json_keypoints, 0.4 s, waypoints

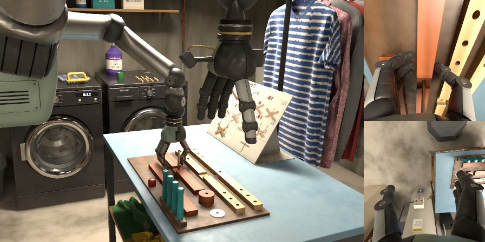R 415 -337 379, 0 0 -100, 0 100 0, 126, tips 0 -75 145, 23 74 147, 0 74 147, -23 74 147. L 546 290 29, 0 1 -100, 100 0 0, 42, tips 0 31 145, 23 -29 147, 0 -29 147, -23 -29 147. Base. Camera 82 -922 580, 36 89 -29, 93 -37 2
{"right": {"points": [415.0, -336.8, 498.8, 414.8, -409.7, 378.8, 414.8, -263.6, 378.9], "thumb": [0.0, -75.3, 145.1], "index": [23.0, 73.6, 146.7], "middle": [0.0, 73.6, 146.7], "ring": [-23.0, 73.6, 146.7]}, "left": {"points": [546.4, 289.1, 149.4, 577.6, 290.2, 29.4, 515.2, 290.4, 29.4], "thumb": [0.0, 31.2, 144.8], "index": [23.0, -28.9, 146.6], "middle": [0.0, -28.9, 146.6], "ring": [-23.0, -28.9, 146.6]}, "base": [0.0, 0.0, 0.000]}

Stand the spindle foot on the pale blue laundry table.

{"right": {"points": [415.0, -336.8, 498.8, 414.9, -409.9, 378.7, 414.9, -263.8, 378.8]}, "left": {"points": [546.6, 288.9, 149.8, 571.7, 290.0, 29.8, 521.8, 290.1, 29.8], "thumb": [0.0, 24.5, 144.8], "index": [23.0, -21.4, 146.6], "middle": [0.0, -21.4, 146.6], "ring": [-23.0, -21.4, 146.6]}, "base": [0.0, -0.1, 0.000]}
